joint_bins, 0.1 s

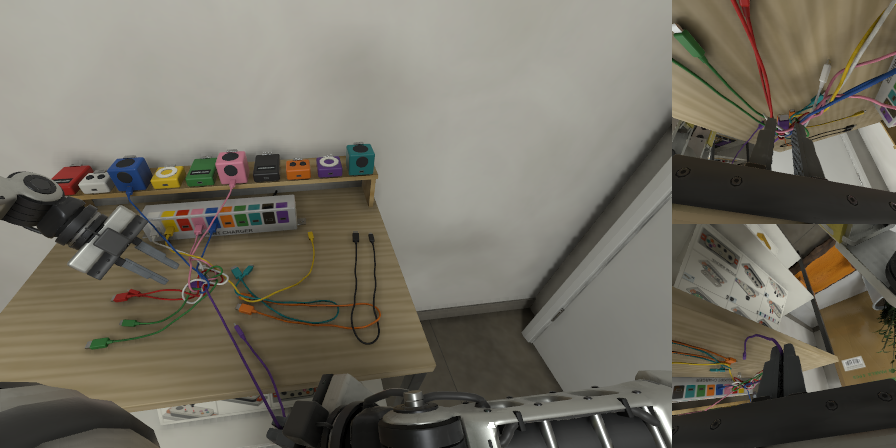R joints 65 11 -108 127 34 -50 36, 176 138 75, -4 68 -73, -100 -6 0, 2. L joints 53 105 -88 97 145 -55 -136, 290 452 88, 26 -59 -77, 94 -1 33, 20. Torso joints 463. Base. Head 25 42. Camera 116 36 503, 67 31 -67, 42 -91 0

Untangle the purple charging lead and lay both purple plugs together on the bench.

128 128 128 128 128 128 128 0 128 127 126 128 131 130 126 46 128 128 128 128 128 128
